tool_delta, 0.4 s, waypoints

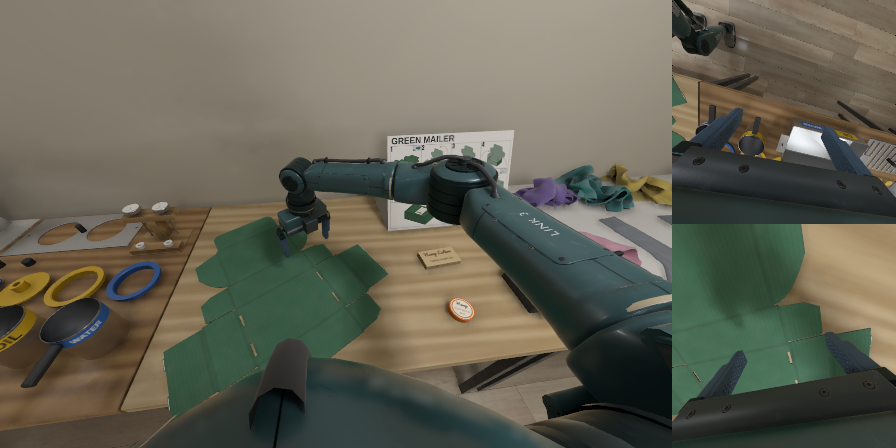R -80 455 413, 0 100 0, 82 0 57, 110. L -689 248 -36, 0 100 0, -98 0 -18, 110. Base. Head -10 43. Camera 536, 0 68 73, 100 0 0

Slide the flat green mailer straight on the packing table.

R500500500 L442447566516498542500 B500500500 E501500
